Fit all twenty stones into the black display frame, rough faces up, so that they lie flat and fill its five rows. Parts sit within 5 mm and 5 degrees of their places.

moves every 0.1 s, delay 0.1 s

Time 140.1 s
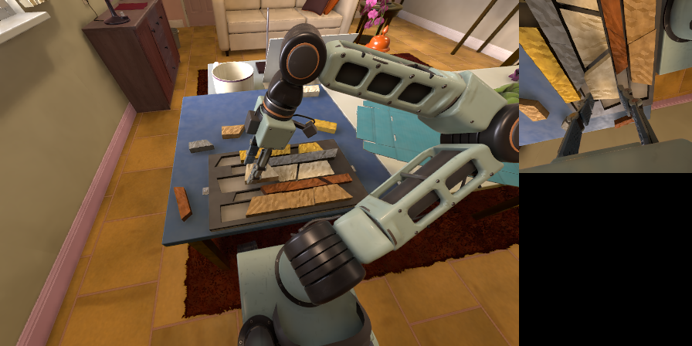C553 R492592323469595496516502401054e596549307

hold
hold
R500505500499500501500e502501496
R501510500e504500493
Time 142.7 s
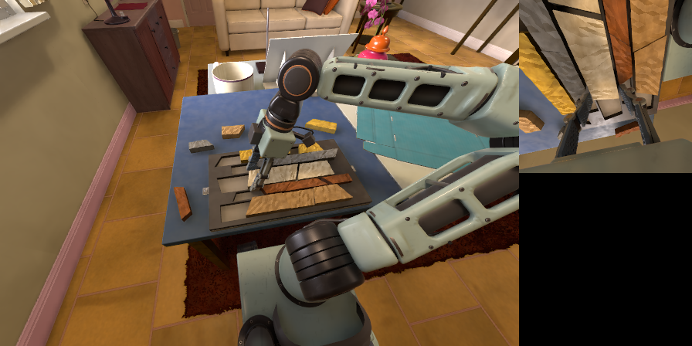C553 R493599323469595495518500402063e595534291

R500500500499500501500e479468468
Re476470469
R500500500500500500500e474472471
R500500500e472475473
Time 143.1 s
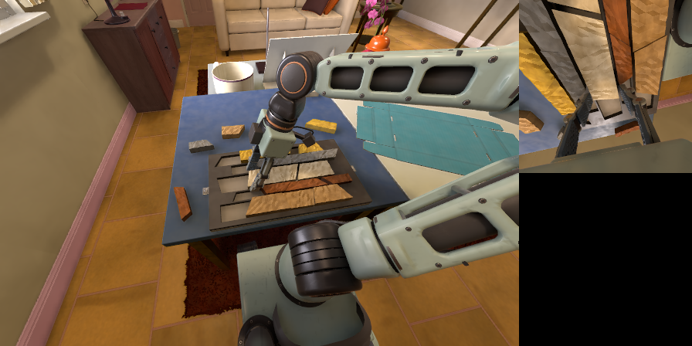C553 R493599323469595494518500402063e585520276

Re471477475
Re470479477
Re470481479
Re470484481
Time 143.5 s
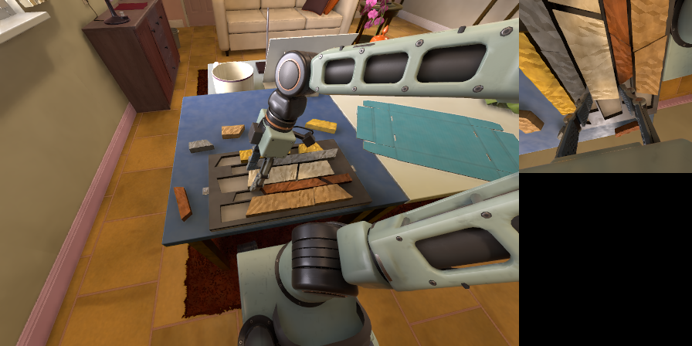C553 R493599323469595494518500402063e572509265

Re469486482
Re470488485
Re471490487
Re472492488
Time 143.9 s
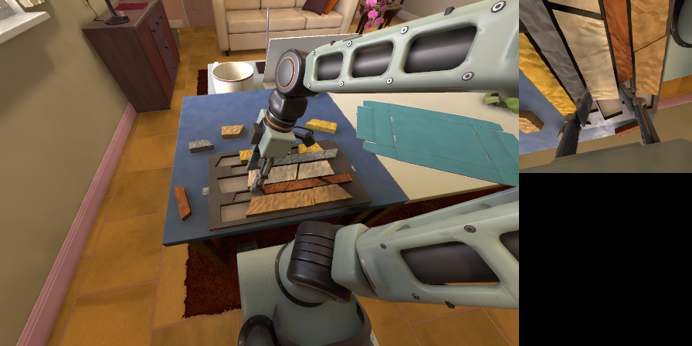C553 R493599323469595494518500402063e559503257

Re474493490
Re475494491
R500501500e481496494
Re490499498
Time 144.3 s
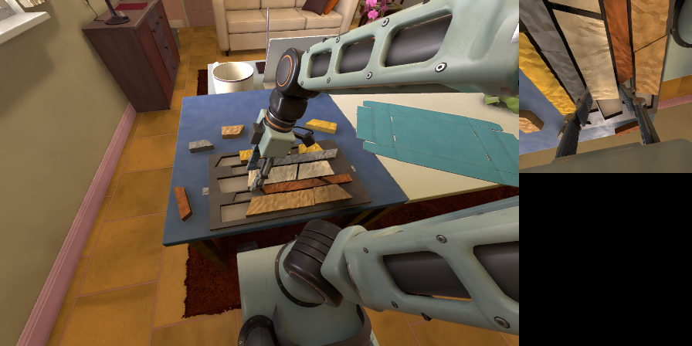C553 R493599323469595495518500402063e547500253

hold
hold
R500498500
R499489500500501500500
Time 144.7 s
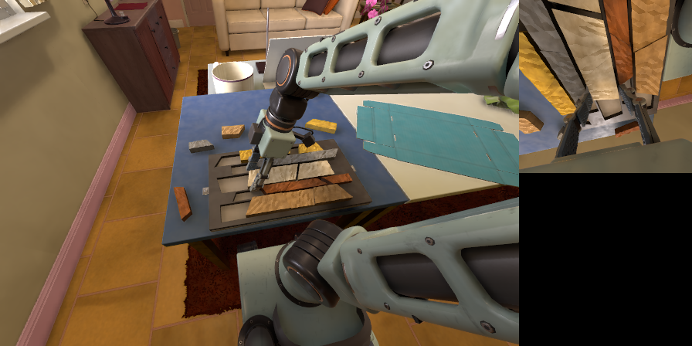C553 R493599323469595494518500402063e545499252

R498481500500502500500
R498486500e512503499
R499496500e518504506
Re521505509
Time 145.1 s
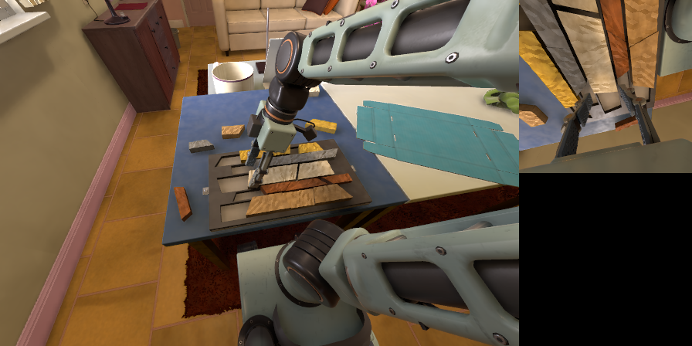C553 R493594323469595495516500401063e548500250

Re522506510
Re523507511
Re523507512
Re524508513
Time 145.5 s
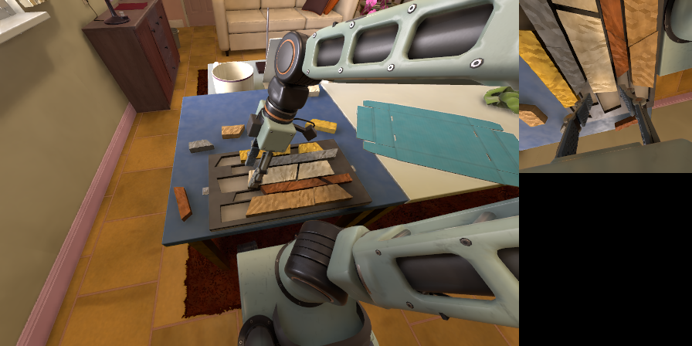C553 R493594323469595495516500401063e557503255

Re524510514
Re525512515
R500499500e525513517
Re525514518
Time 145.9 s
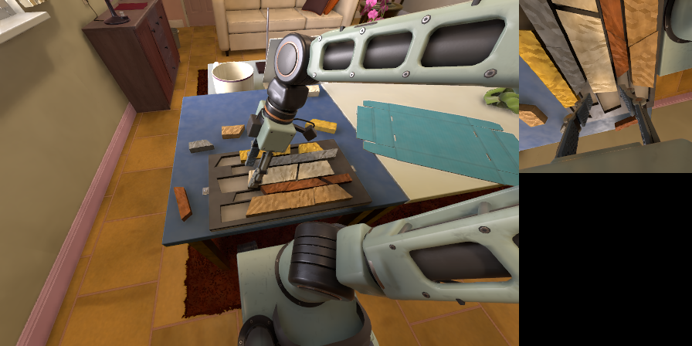C553 R493594323469595495516500401063e568507261

Re525516520
Re524517521
Re523519522
Re522520524
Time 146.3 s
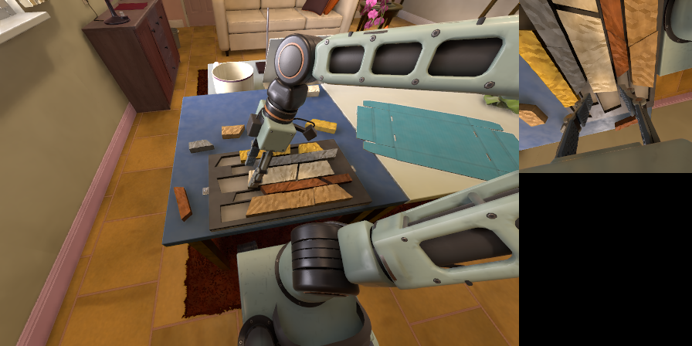C553 R493594323469595495516500401063e579514269

Re521522525
Re519523526
Re517524527
Re516526529
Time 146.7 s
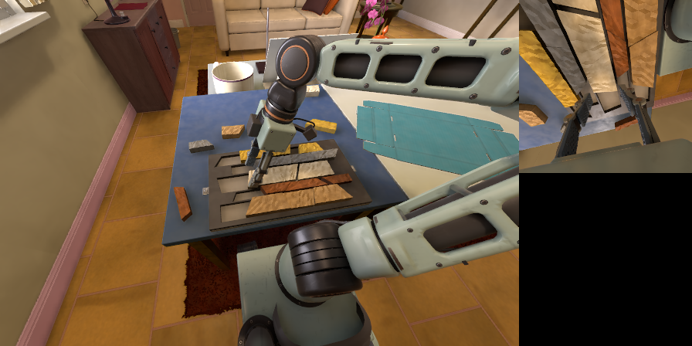C553 R493594323469595495516500401063e588523280

R500500499e514528530
Re511529530
Re508530531
Re506531532
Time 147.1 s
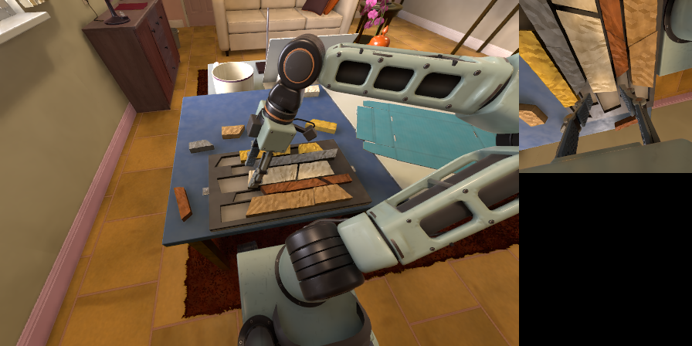C553 R493594323469595495516500401063e595536293

R490497498501507498486e492506522
R471491494501520494500e470463506
R454491491500532491500e447438503
R445496489498539491500e431441512
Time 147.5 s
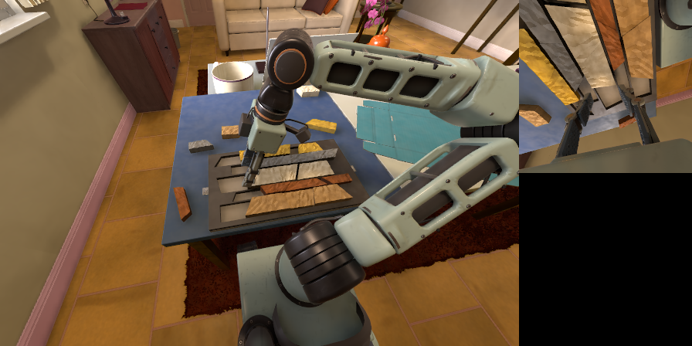C553 R487592322472596499502500400055e590535302

R441499488497542491500e420450517
R441500487496541492500e416460514
R445500488495539493500e419465497
R450501489494536494500e425469479
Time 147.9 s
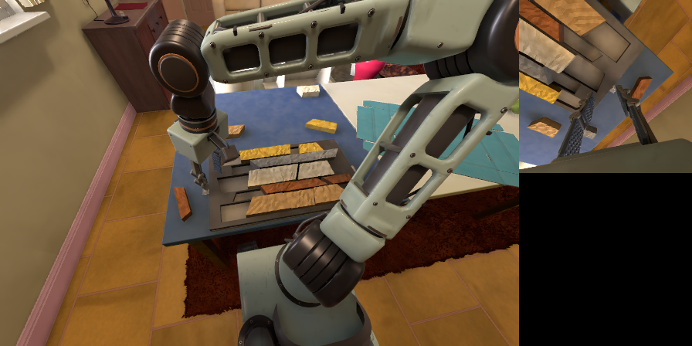C553 R462591317489599507444500417049e556512307

R457502490495531496500e438478475
R468504494496523499500
R479506497498514500500
R491507499499507501500
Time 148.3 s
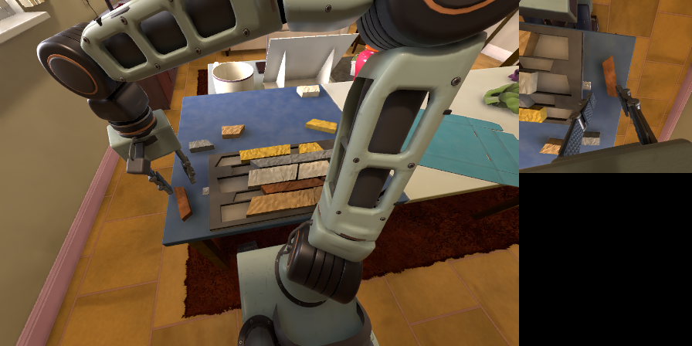C553 R444592312500600501413501450049e528503299

R497506500
hold
hold
hold
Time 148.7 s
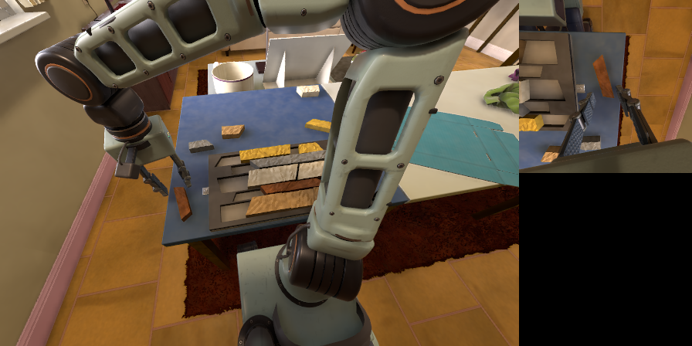C553 R441594312499600501410500456049e525502299

R499508500499499500492
R498516500499499500490
R499517500
R500512500500500500491
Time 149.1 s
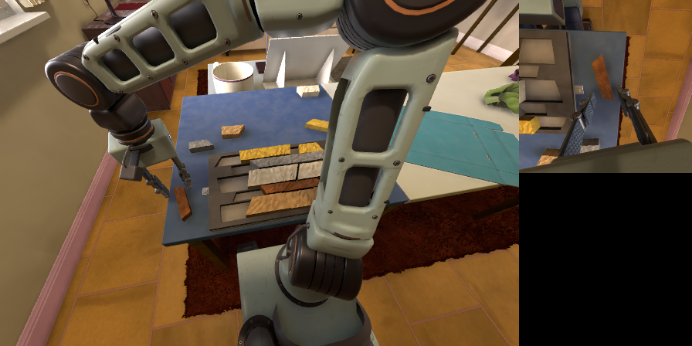C553 R441598312499600500411499455042e524503301

R500508501
R500506500
hold
hold
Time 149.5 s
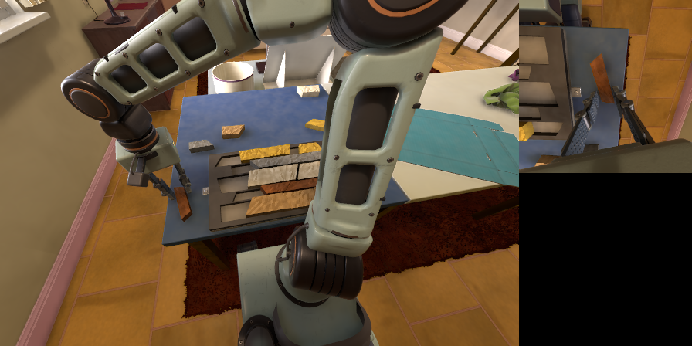C553 R441602312500600500411499455033e523504302

hold
R500500500500500500480
hold
hold
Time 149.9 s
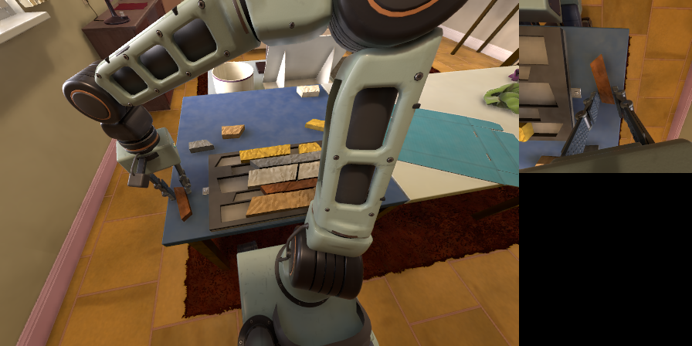C553 R441602312500600500411499455027e523504302

hold
hold
hold
hold
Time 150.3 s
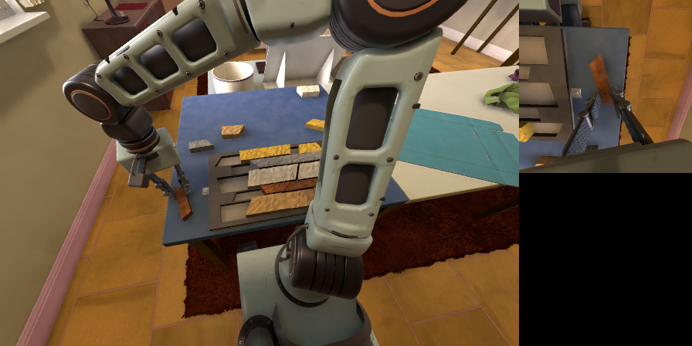C553 R441602312500600500411499455025e523504302

hold
R500491500
R501481500500499500500
R509472500500492500500
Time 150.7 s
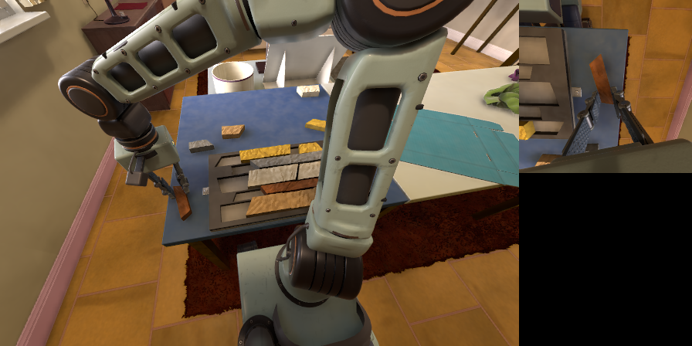C553 R441600312499600500411499455025e524503301

R519469499500482499500e525501499
R534477497500469499500e540510516
R546489496500459499500e552522531
R552496496499454499500e555532538
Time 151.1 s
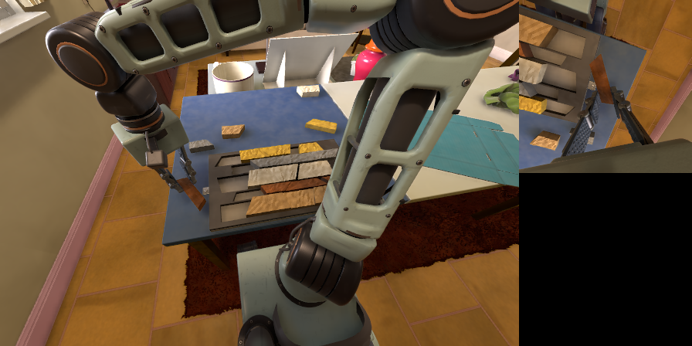C553 R452589311499600501432500427025e535504302

R553499496499452499500e552539538
R548501497500455499500e545541533
R542503497500462498500e535539526
R531507497500472498500e523531519
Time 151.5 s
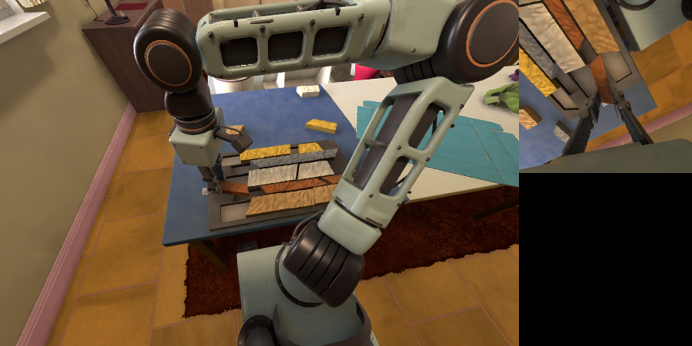C553 R473588310498600501493501400025e559521317

R520509498500481498500
R509508499499490499500
R503506499499497499500
hold
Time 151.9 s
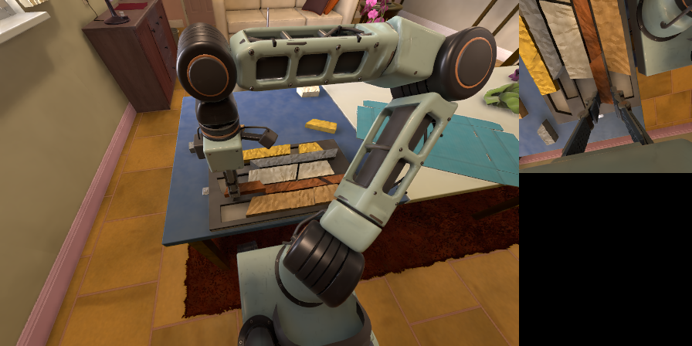C553 R481591309499600500517501401025e567531323

hold
R500500500
hold
R500501500
R501507500
R502513501499500500500
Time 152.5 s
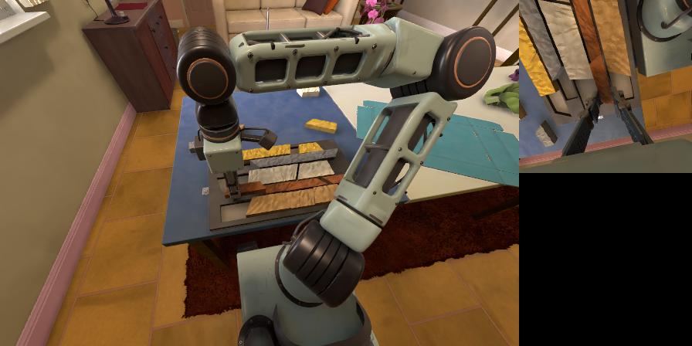C553 R481592309499600500517500401025e567531323

R505510501e506508503
R508504502e508509502
R509500502
R509500501
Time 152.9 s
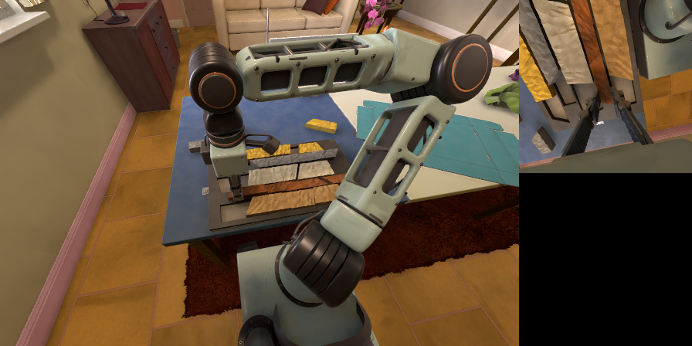C553 R483596310499600499517500401025e570533324

R506502501
R502503501
R499505500
R499506499
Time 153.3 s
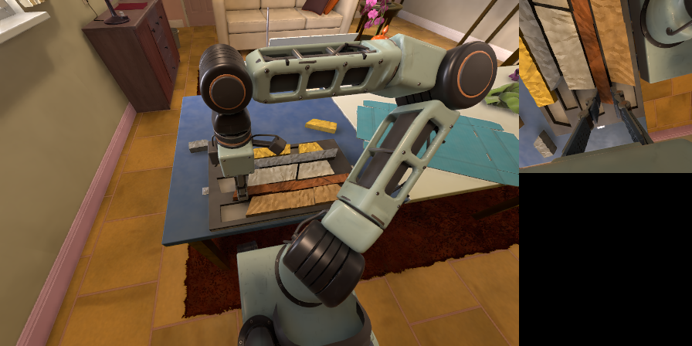C553 R485597310499600499517500401025e572535323

R500505500
R500504500
R500502500
hold
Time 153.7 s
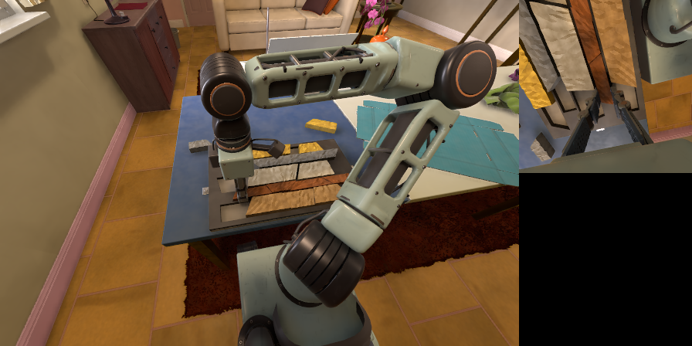C553 R485599310499600499517500401025e572535323

hold
R500500500500500500510
R500500500500500500509
hold
hold
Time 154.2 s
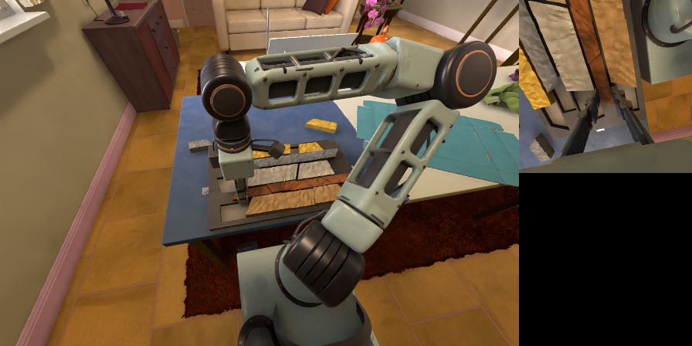C553 R485600310499600500517500401034e572535323

hold
hold
R499490501500500500521e498499501
R496480504e495497501
R486479515500499500500e486493504
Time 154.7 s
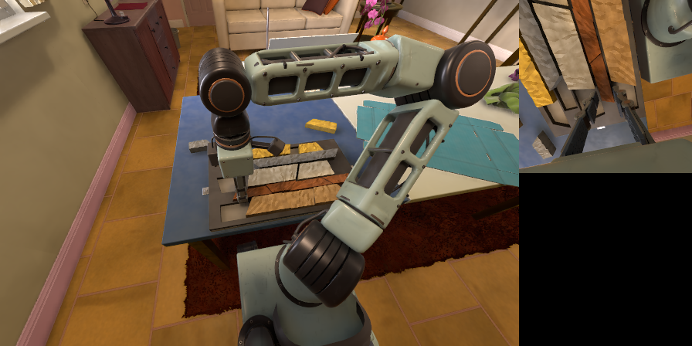C553 R485597310499600500517500401034e572535323

R474483528e475490509
R464491538500498500500e466491515
R460497544e462495518
R458500547501498500500e459498518
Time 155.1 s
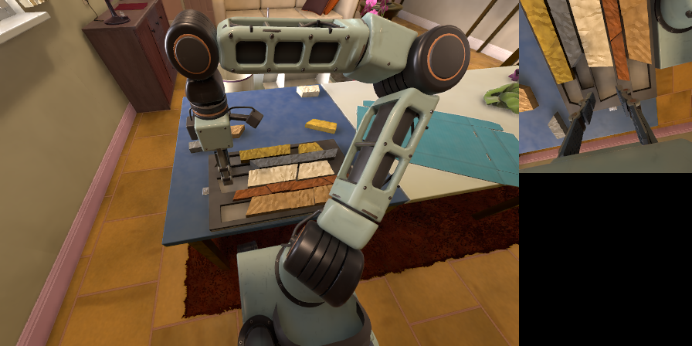C553 R473591324500600499519499402055e562532327

R457500547501498500500e458501518
R457500546501498501500e457505517
R458500546502498501500e457508516
R461501543502498501500
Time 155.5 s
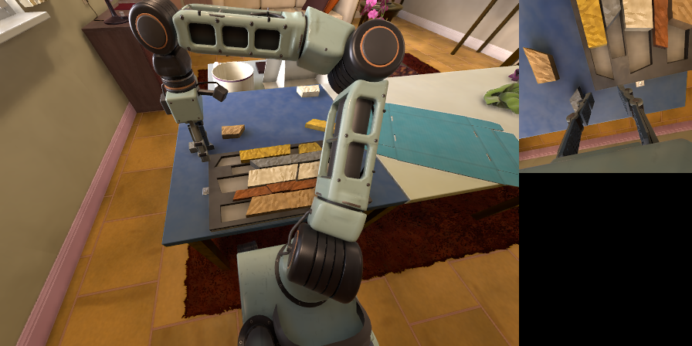C553 R454591344500600498522498402055e543532335

R465502538
R475506527502499501500
R485509517
R493508508501499501500
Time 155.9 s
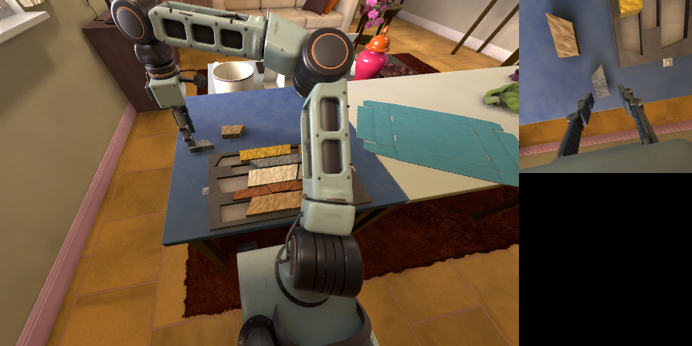C553 R441592358501600499524499403055e526536340

R497506503
R499503500
hold
hold
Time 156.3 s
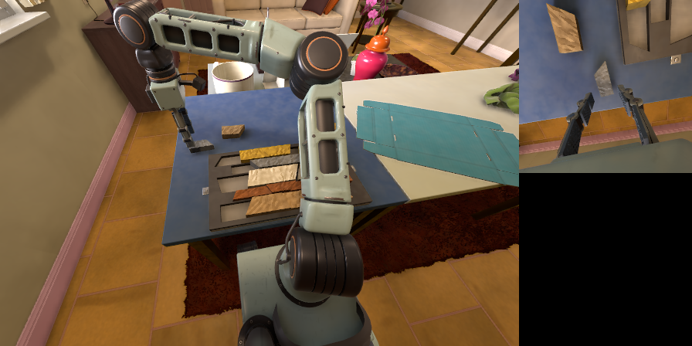C553 R440595360500600500525500403055e525537341

R500507500500500500492
R500514499500500500490
R500516499
R500513500500501500495
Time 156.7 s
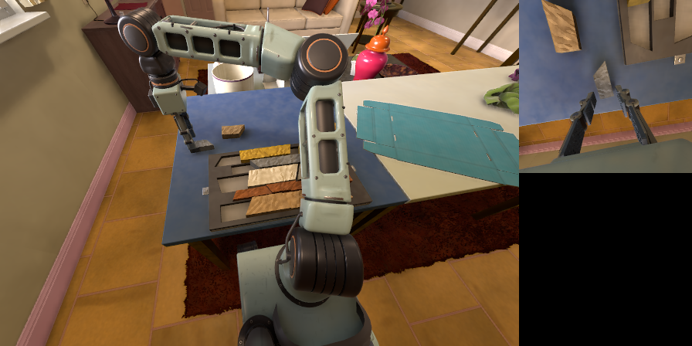C553 R440598359500600500525500403045e525538342

R500510501
R500506500500500500500e501505503
hold
hold
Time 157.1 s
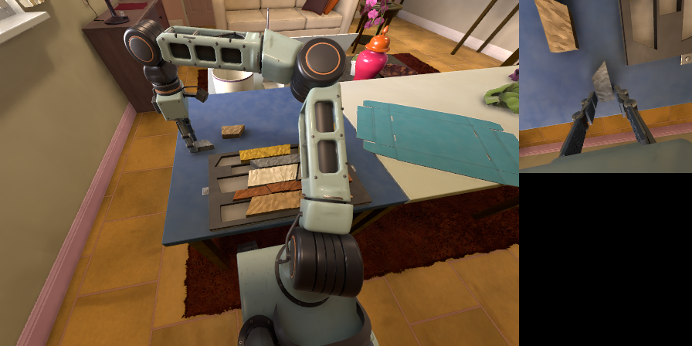C553 R440602359500600500524500403041e525540343

hold
R500500500500500500480
hold
hold
hold
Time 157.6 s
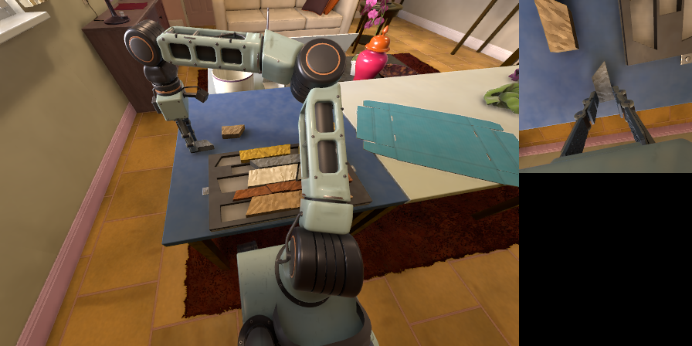C553 R440602359500600500524500403033e526540343

hold
hold
hold
hold
